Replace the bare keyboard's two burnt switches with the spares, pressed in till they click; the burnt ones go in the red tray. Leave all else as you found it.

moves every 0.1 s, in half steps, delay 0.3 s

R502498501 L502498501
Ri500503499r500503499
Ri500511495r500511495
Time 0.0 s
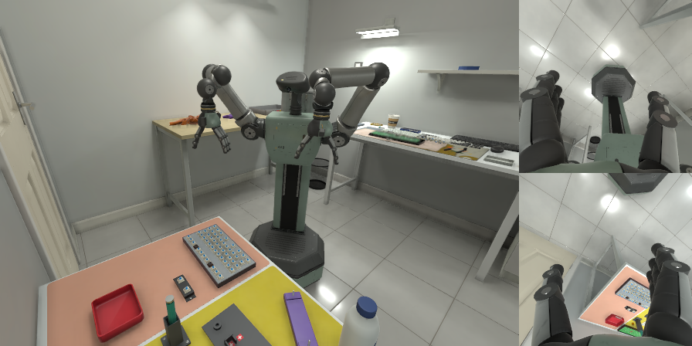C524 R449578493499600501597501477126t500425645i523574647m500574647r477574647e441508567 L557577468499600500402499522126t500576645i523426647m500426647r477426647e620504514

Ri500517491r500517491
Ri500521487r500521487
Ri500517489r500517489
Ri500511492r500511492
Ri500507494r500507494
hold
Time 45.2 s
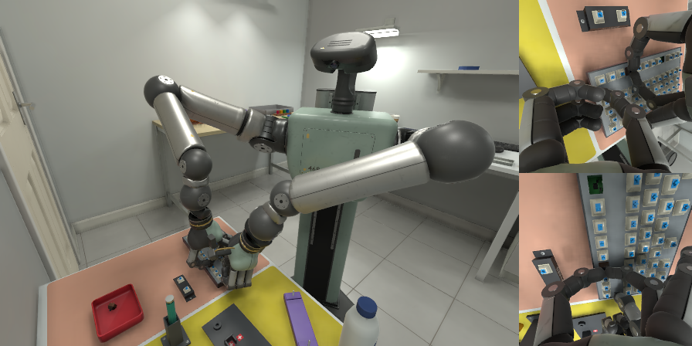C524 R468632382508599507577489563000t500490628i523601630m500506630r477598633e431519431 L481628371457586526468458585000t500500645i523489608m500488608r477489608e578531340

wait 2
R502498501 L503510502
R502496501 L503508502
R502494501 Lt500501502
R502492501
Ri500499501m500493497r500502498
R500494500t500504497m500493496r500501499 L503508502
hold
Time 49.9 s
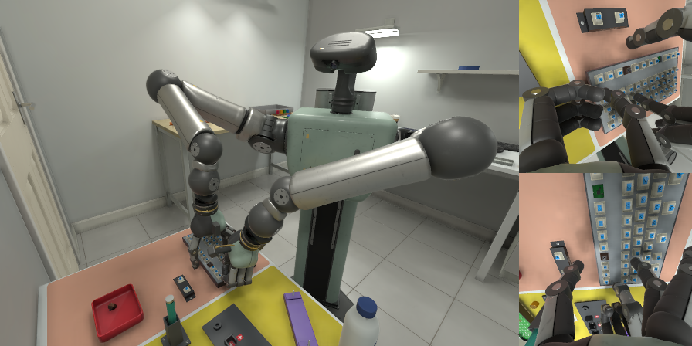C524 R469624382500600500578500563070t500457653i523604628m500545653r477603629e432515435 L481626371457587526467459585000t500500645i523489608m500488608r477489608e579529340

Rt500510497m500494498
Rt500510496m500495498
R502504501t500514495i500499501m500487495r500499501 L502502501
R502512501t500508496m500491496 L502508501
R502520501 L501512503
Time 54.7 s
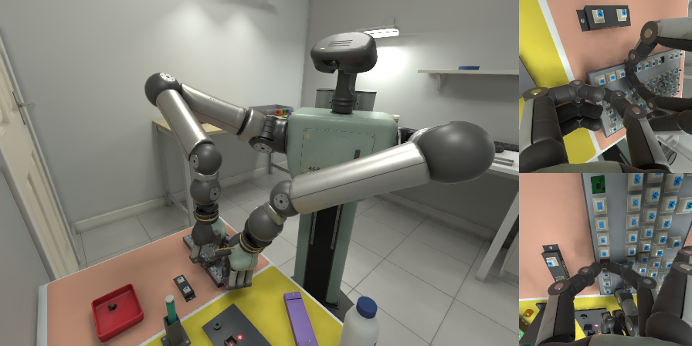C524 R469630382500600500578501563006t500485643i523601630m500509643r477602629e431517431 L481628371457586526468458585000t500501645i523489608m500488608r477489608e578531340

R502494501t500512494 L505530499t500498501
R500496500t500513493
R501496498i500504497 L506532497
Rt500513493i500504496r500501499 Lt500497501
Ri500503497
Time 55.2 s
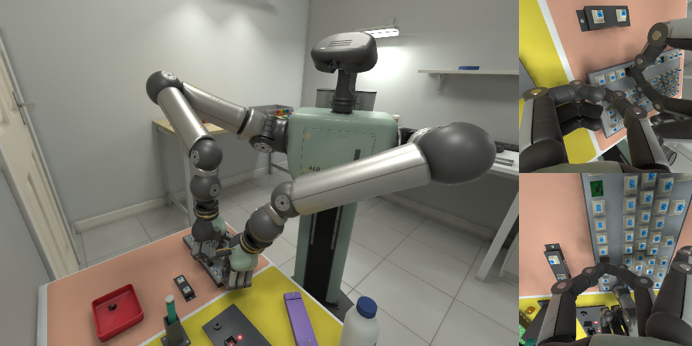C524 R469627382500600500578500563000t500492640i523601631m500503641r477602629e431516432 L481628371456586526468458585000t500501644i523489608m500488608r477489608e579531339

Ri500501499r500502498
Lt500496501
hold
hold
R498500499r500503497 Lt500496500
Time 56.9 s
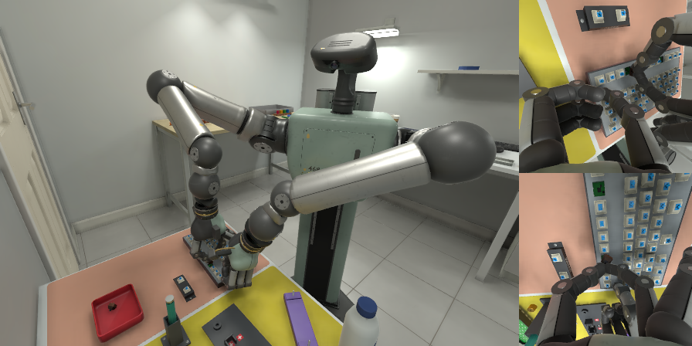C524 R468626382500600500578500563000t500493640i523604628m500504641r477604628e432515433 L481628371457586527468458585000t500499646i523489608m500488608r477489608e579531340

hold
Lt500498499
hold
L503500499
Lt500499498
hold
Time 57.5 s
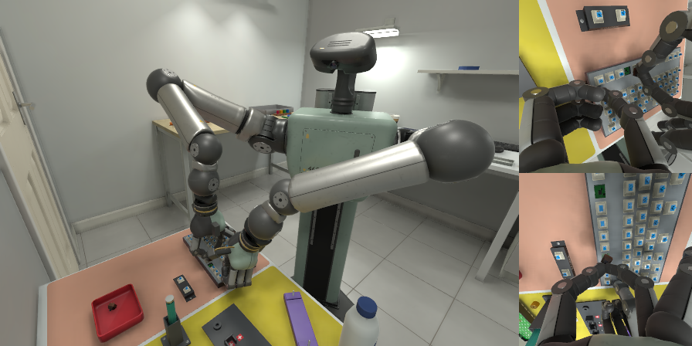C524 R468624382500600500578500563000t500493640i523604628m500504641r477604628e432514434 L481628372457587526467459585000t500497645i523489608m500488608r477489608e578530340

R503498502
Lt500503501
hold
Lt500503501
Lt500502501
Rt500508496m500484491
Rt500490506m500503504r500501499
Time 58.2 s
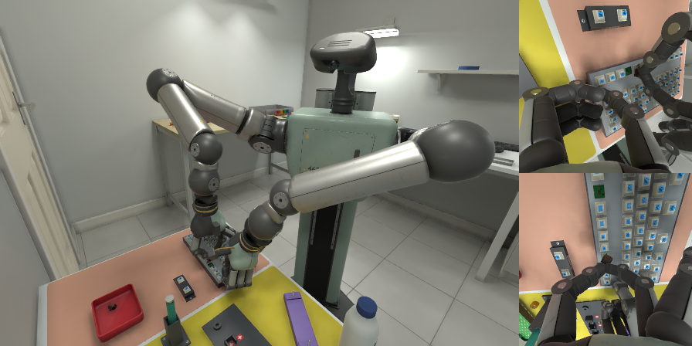C524 R469624382500600500578500563000t500493640i523604628m500504641r477604628e432514434 L481628371457587526467459585000t500498644i523489608m500488608r477489608e578530340

Rt500464511i500499501m500536511r500499500
Rt500441506m500564507
Rt500443500m500564500
Rm500549496r500503497
Rt500478494m500531493r500504496
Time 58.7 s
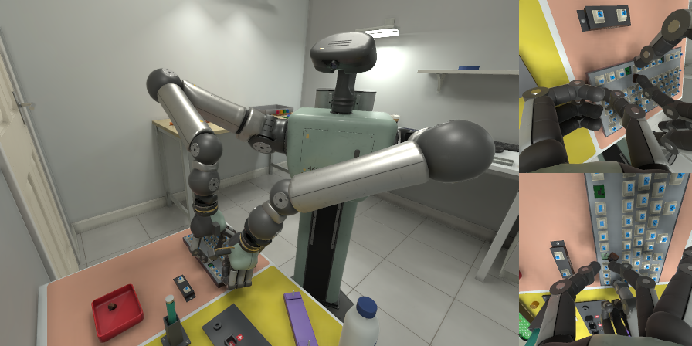C524 R469624382500600500578500563029t500475649i523603628m500521650r477602630e432514434 L481628371457587526467459585000t500499645i523489608m500488608r477489608e578530340

Rt500489496r500504496
Rm500503499
Ri500501499r500505495
Rt500500498m500500499r500505495
Rt500511503m500488504
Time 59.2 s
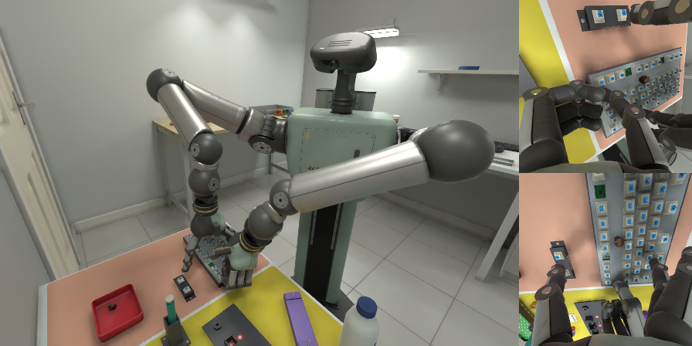C524 R469624382500600500578500563126t500426646i523603629m500575647r477600632e432514434 L481628371457587526467459585000t500499645i523489608m500488608r477489608e578530340

Rt500524507m500485505
Rt500524507m500485505
Rt500524505m500484504
Rt500517503m500484503
Rt500512501m500484502
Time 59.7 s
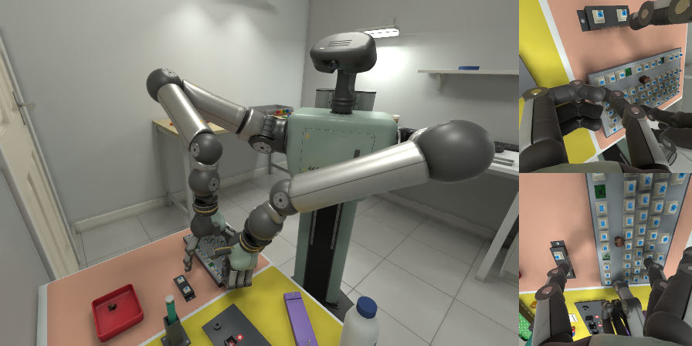C524 R469624382500600500578500563109t500438649i523604628m500565650r477600631e432514434 L481628371457587526467459585000t500499645i523489608m500488608r477489608e578530340

Rt500509500m500484501
Rm500486500
Rt500507499m500489500
Rt500508498m500492499
Rt500509498m500494499
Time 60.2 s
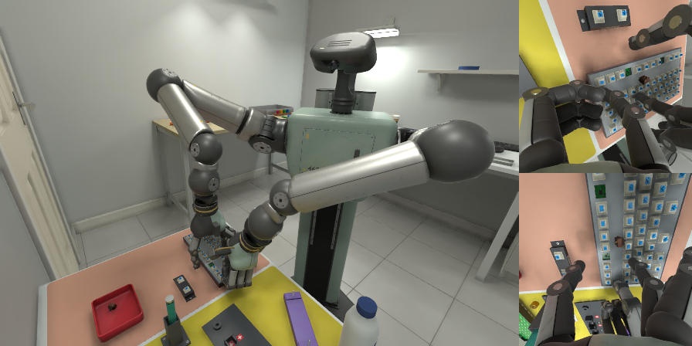C524 R469624382500600500578500563065t500459653i523604628m500541654r477600631e432514434 L481628371457587526467459585000t500499645i523489608m500488608r477489608e578530340

Rt500509497m500495498
Rt500509496m500495498
Rt500508496m500495498
Rt500509496m500495498
R502498501500498500500t500484493i500499501m500514491r500502498 L504486500
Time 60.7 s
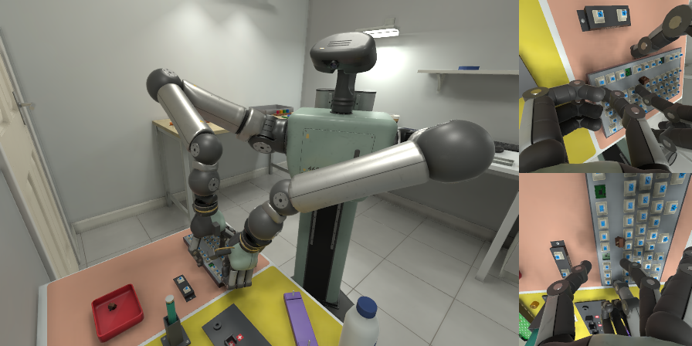C524 R469624382500600500578500563042t500470650i523604628m500529652r477600631e432514434 L481628371457587526467459585000t500499645i523489608m500488608r477489608e578530340

R503496502500494500500t500485489m500512487 L510462499
R503494502500488500500t500489485m500507484 L520436493
R503494502500480500500t500500486m500497487r500503497 L538416487
R502492504500474500500t500504491m500493492 L550408483e562438497
R503492506502470501500t500505495m500491496e499502502 L556414480e567442497
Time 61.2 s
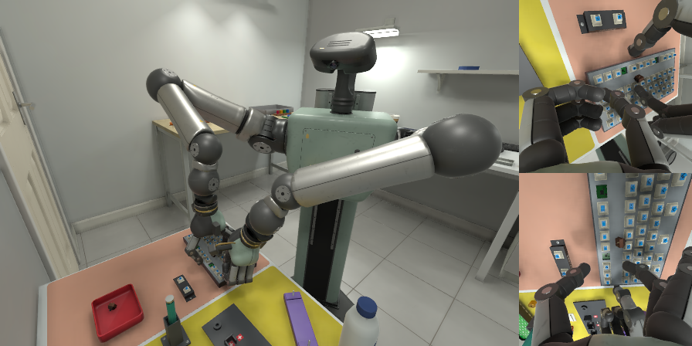C524 R469623382500600500576500565050t500466641i523603629m500534641r477599632e432514434 L482623371457587526467459585000t500499645i523489608m500488608r477489608e580528340

R502494508502466501500m500491499 L552430482e563456500
R501498510502464501500t500503500m500494499 L539452486
R501496510500464500500t500504501m500495500 L524472491
R500498512500464500500t500506501
R500500512502466501500t500503500m500499499 L503496502
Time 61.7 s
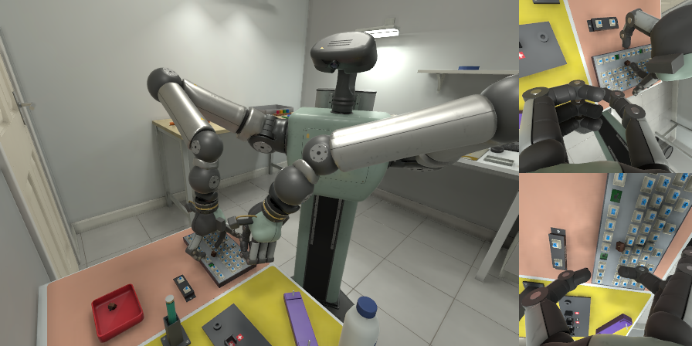C524 R469622383500600501555499584035t500471628i523603629m500524631r477599633e432514435 L495601366457587525467459585000t500499645i523489608m500488608r477489608e596513339

R501500510502466501500t500506498i500496503m500493496r500502498
R504498509502464501500t500501500i500499500m500499500r500504496
R503500511502464501500m500499500r500504496
R501500510502464501500t500504499i500498502m500494498r500502498
R501502510500466500500t500501500i500502499m500502501r500505496
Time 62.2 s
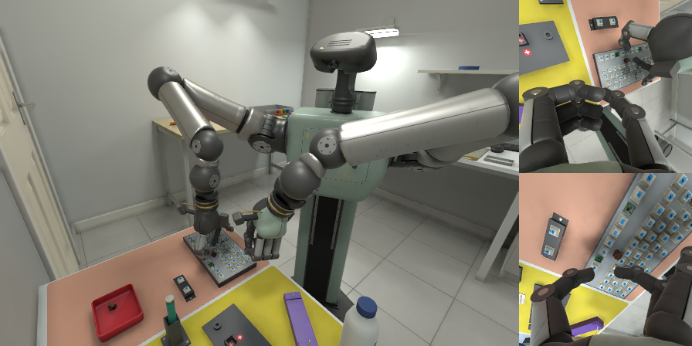C524 R468622386500600502525498597023t500477628i523601631m500518629r477598633e432513437 L496599365457587526467459585000t500499645i523489608m500488608r477489608e600511339

R501502510500464500500i500501500r500502498
R503502511502464501500t500500501i500502499
R504502509502464501500r500504496e498504496
R502502508502464501500 L503498499
R502504508500466500500i500501499r500506495
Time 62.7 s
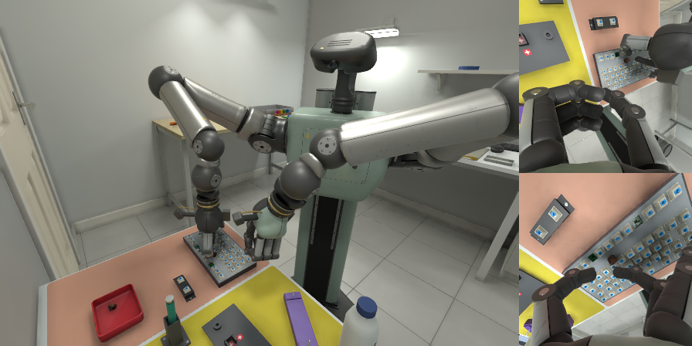C524 R468623388499600503491497600023t500478628i523603629m500519630r477598633e432512437 L496599365457587526467459585000t500499645i523489608m500488608r477489608e600511339

R502504508500466500500
R502504508502466501500
R502506508502466501500
R501506505502468501500
R502504504500472500500
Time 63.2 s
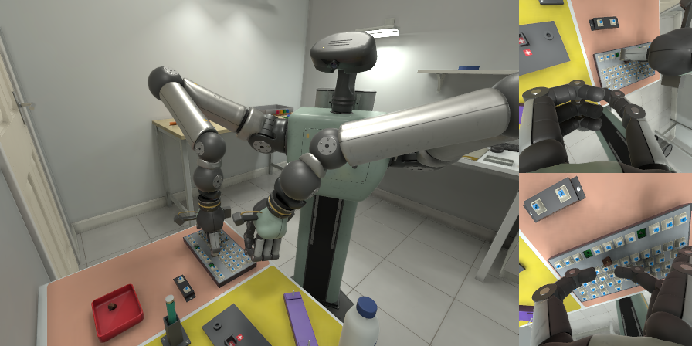C524 R468624390498600503458496591024t500478629i523601630m500520630r477601630e432513437 L496599365457587526467459585000t500499645i523489608m500488608r477489608e600511339

R503504502500478500500
R503502502500484500500
R502500501500492500500
R502500501
R502502501500500500500
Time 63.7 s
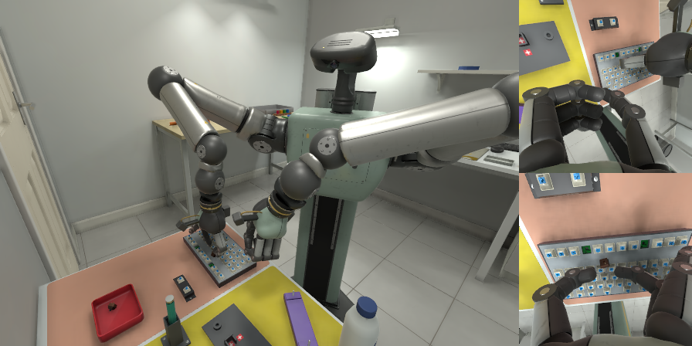C524 R468626391497600504436495577024t500478629i523601630m500520630r477603629e432513436 L496599365457587526467459585000t500499645i523489608m500488608r477489608e600511339

hold
hold
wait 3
R501496503
hold
hold
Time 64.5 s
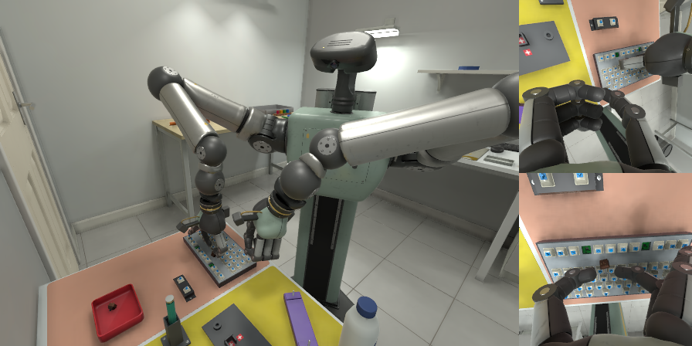C524 R468627391497600504435495575024t500478629i523601630m500520630r477603629e432513436 L496599365457587526467459585000t500499645i523489608m500488608r477489608e600511339

hold
R504508500502484501500t500503500m500497500
R506518501502472504500t500505500m500495500
R506518501502480504500
R503512502t500504500m500495500
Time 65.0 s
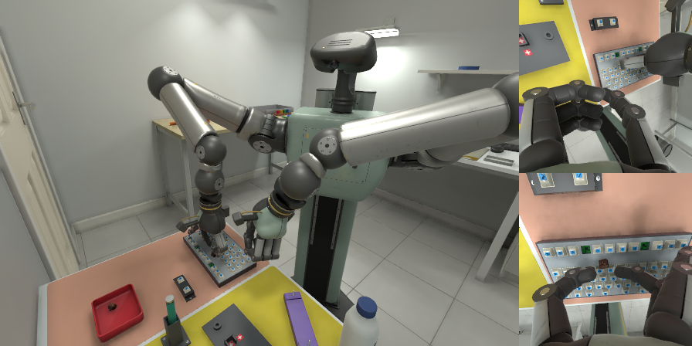C524 R468627392497600504434495575024t500478629i523601630m500520630r477603629e432513436 L496599365457587526467459585000t500499645i523489608m500488608r477489608e600511339

R502508501t500503500m500495500
Rt500503500m500495500
R502500501t500503500m500495500
Rt500499500m500499500
Rt500501498i500500499m500497498r500499501
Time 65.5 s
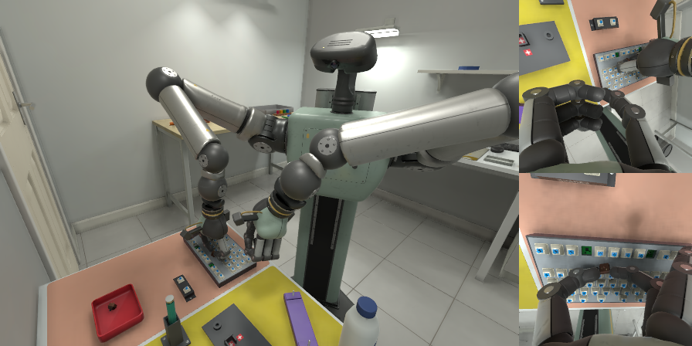C524 R469631392495600505425493566011t500484629i523601630m500513630r477603629e433513431 L496599365457587526467459585000t500499645i523489608m500488608r477489608e600511339

Rt500503497i500497502m500493496r500496504
R502494501t500504497i500494505m500492495r500492506
R502486501i500494505r500493506
R503480502t500505498i500495503m500492496r500494505
R503476502t500504498i500496502m500494497r500493505
R502476501t500502499i500499500m500496498r500496503e498496515
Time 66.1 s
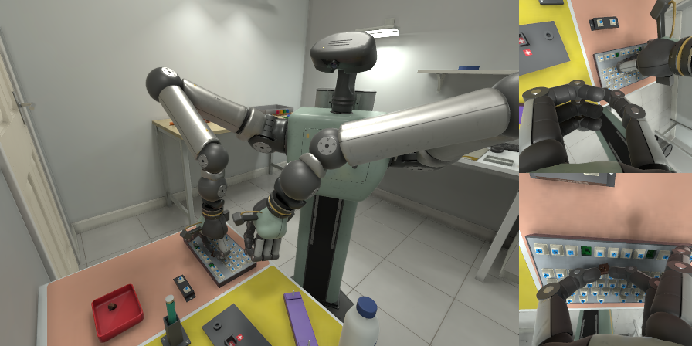C524 R469631392495600505425493566010t500484629i523595635m500511630r477599633e433513431 L496599365457587526467459585000t500499645i523489608m500488608r477489608e600511339

R502478501i500497502r500499500
R502484501i500496502r500500499
Ri500497502
Ri500499500r500497502
hold
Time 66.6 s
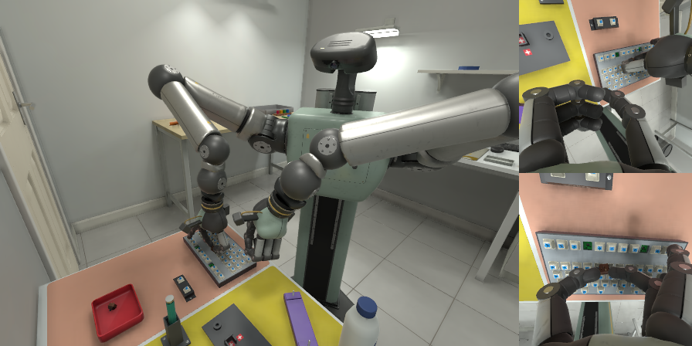C524 R469625392495600504425493566010t500484629i523590639m500511630r477591638e433512435 L496599365457587526467459585000t500499645i523489608m500488608r477489608e600511339

hold
R501488498500504500500
R497478494500508500500
R487472483500516500500
R475472471502522501500
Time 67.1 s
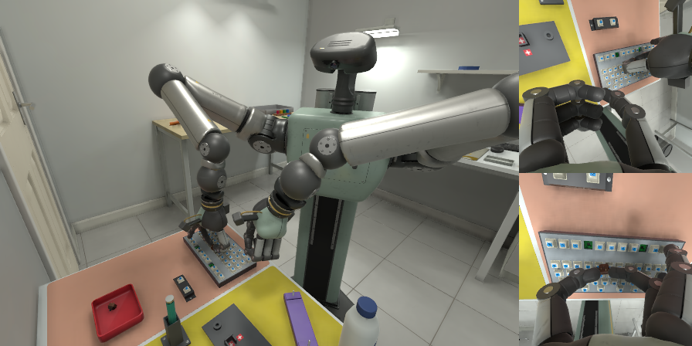C524 R469624392495600505426493566010t500484629i523587640m500511630r477588640e433511435 L496599365457587526467459585000t500499645i523489608m500488608r477489608e600511339

R463474460504528500500
R455478450504534500500
R449484445503536502500
R447490444502536501500
R449494445502536501500
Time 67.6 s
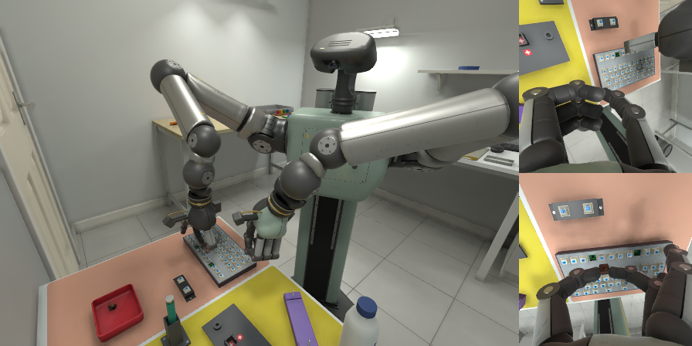C524 R462618384496600508440491580010t500484629i523587640m500511630r477588640e435508436 L496599365457587526467459585000t500499645i523489608m500488608r477489608e600511339

R449498445503536502500
R450500443503536502500e510514448
R450502443502534501500
R447506444502536501500
R449510445502536501500
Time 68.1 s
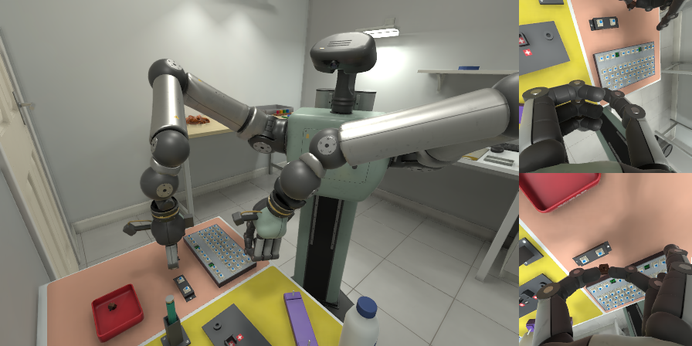C524 R447616368498599512470488595010t500484629i523587640m500511630r477588640e438508426 L496599365457587526467459585000t500499645i523489608m500488608r477489608e600511339

R451514446502536501500
R452518447503534502500
R453526449502534504500
R459534455501534503500e507566444
R474542473502530501500t500503499i500501500e497572461
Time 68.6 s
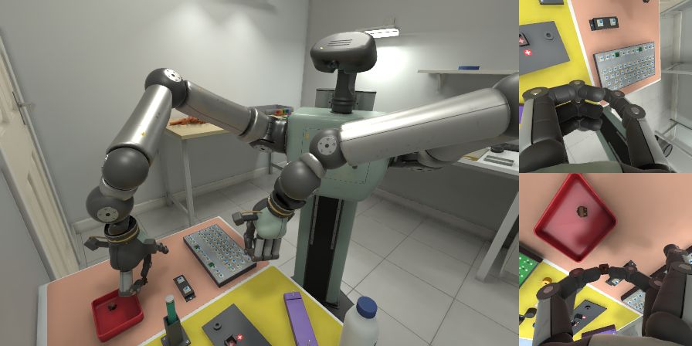C524 R433619353503599515504485599010t500484629i523587640m500511630r477588640e441514412 L496599365457587526467459585000t500499645i523489608m500488608r477489608e600511339

R489546491502526501500e499548478
R500534500499518502500
R504520505499512502500
hold
hold
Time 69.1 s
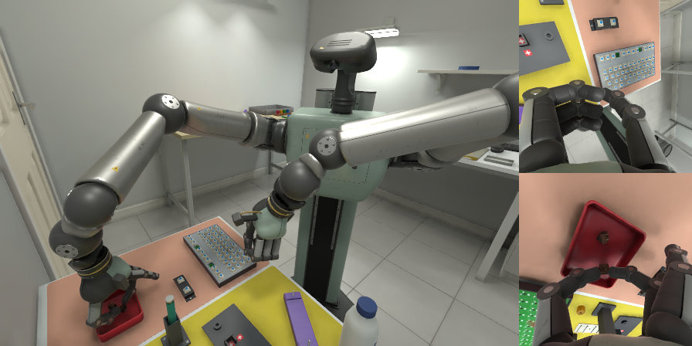C524 R425630344506598516531483593010t500484629i523588640m500511630r477588640e443528400 L496599365457587526467459585000t500499645i523489608m500488608r477489608e600511339

R502498501
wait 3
Rt500501499m500498499
Rt500499500m500499500
Rm500501500
Rt500499500
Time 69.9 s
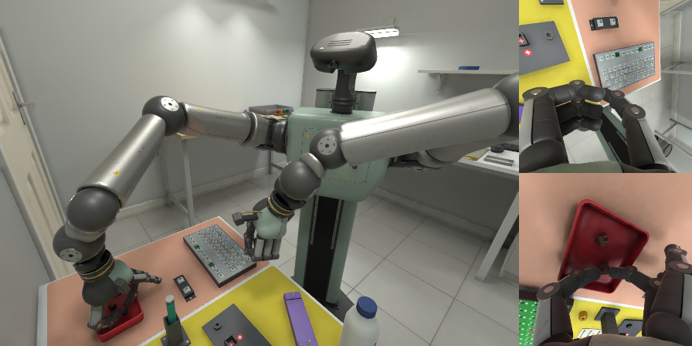C524 R425632345506599516534483592010t500484629i523588640m500511630r477588640e442529400 L496599365457587526467459585000t500499645i523489608m500488608r477489608e600511339

Rt500499500m500502500
Rt500498500i500502499m500503500r500502499
Rt500495500i500508495m500507500r500508494
Rt500495500i500510492m500507500r500511492
Ri500509493r500510492
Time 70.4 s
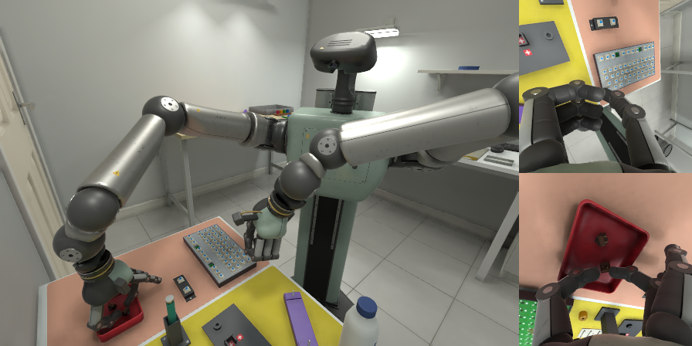C524 R425632345506599516534483592012t500483629i523588640m500513630r477588640e442529400 L496599365457587526467459585000t500499645i523489608m500488608r477489608e600511339

Rm500503500r500508494
Ri500503498
Ri500504497
Ri500504496r500501499
Ri500504496
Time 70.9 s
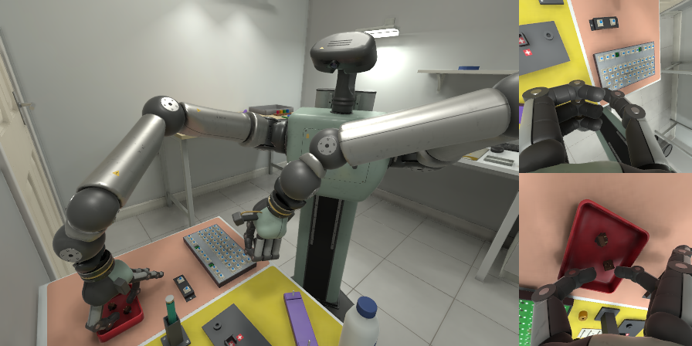C524 R425632345506599516534483592024t500478629i523597634m500520631r477601631e442529400 L496599365457587526467459585000t500499645i523489608m500488608r477489608e600511339

Ri500504496
Ri500504496
Rr500502498
hold
R502496501
R502484501500504500500
R503468502500510500500i500504496
R515452511500516500500
R530444527500522500500
R552458549500528500500i500504496e476464558
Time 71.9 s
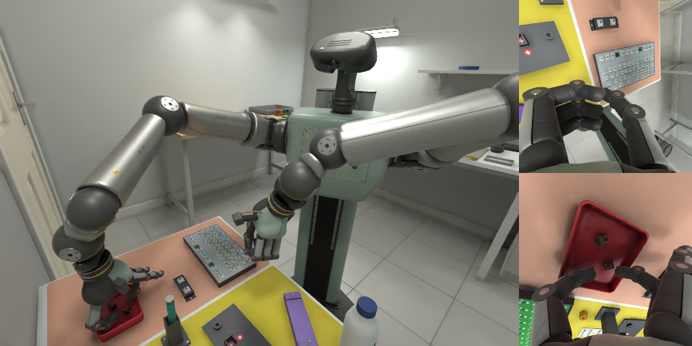C524 R425631345506599516535483592025t500478629i523598633m500520631r477601631e442529400 L496599365457587526467459585000t500499645i523489608m500488608r477489608e600511339

R565476564500530500500
R545490545500518500500
R519496516
Ri500504496
R503500499
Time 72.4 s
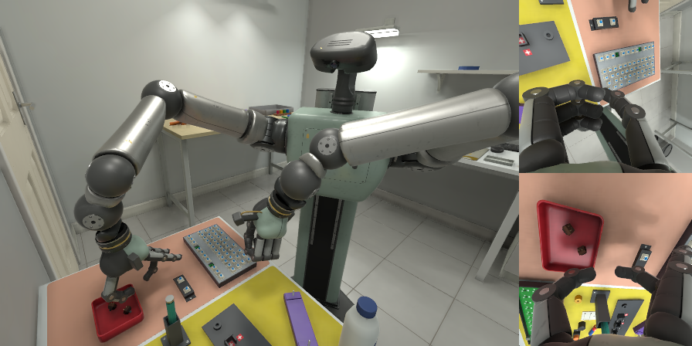C524 R435621354509599514554484582025t500478629i523598633m500520631r477601631e437521413 L496599365457587526467459585000t500499645i523489608m500488608r477489608e600511339

R508500507500504500500t500502500i500505496m500498500r500502498
R534506534500514500500t500505500m500495500e490494524
R561516559500524500500t500505500e480498546
R563524563500526500500t500504500m500496500
R551532551500524500500t500500499m500498499r500502498
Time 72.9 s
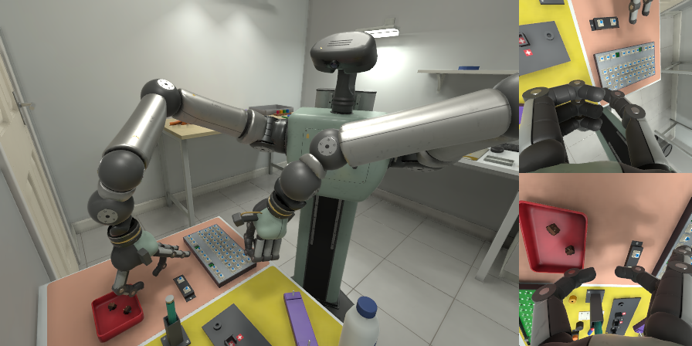C524 R438621356509599513557484580025t500478629i523598633m500520631r477601631e435521416 L496599365457587526467459585000t500499645i523489608m500488608r477489608e600511339

R532532528500518500500t500504497i500499501m500491496r500500499
R516526512501510498500t500501500i500501499m500499500r500502498e497508498
R507514504501504498500t500502499i500501499m500497499e502500492
R503506502t500500501m500503502r500503498e507490492
Ri500502498e506492494
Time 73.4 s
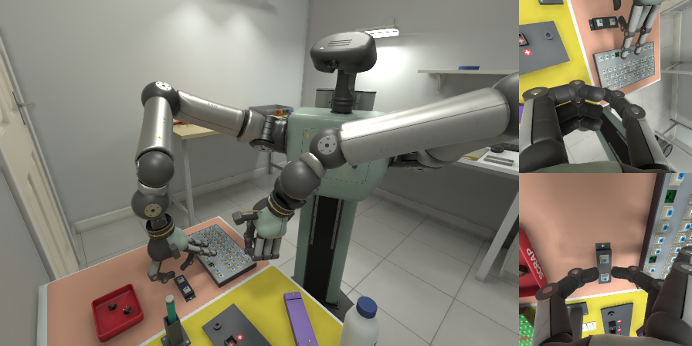C524 R451628369511599511573484567014t500482628i523601630m500514629r477600632e430523426 L496599365457587526467459585000t500499645i523489608m500488608r477489608e600511339

Rr500504497
hold
hold
R501506503499504502500t500504500i500502498m500497500
R499514502t500505500m500495500
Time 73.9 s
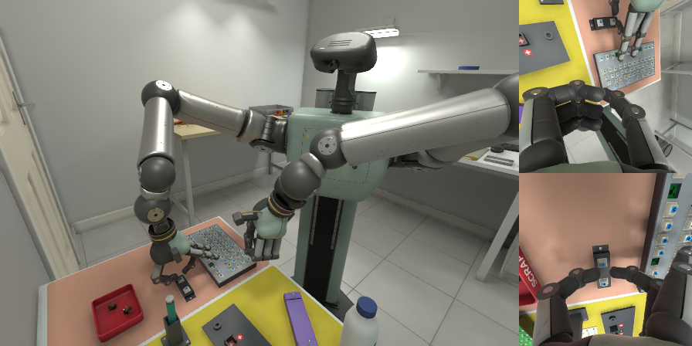C524 R451631369513599511574483565012t500484629i523601631m500514630r477602630e431522426 L496599365457587526467459585000t500499645i523489608m500488608r477489608e600511339

R499512502500502500500t500505500
R502504501t500504500m500495500
R502500501t500504500m500495500
R502500501m500495500
Rt500504500m500501500
